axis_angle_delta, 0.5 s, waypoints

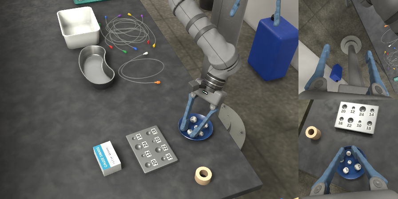R 705 76 28, 50 -17 -85, -31 -95 0, 22. L 388 150 292, 0 0 -100, 3 -100 0, 124. Camera 1331 223 799, -64 -30 -71, -43 90 1

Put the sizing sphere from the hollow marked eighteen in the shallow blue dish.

right position: -0.7 0.2 4.0
left position: 0.0 0.0 0.0
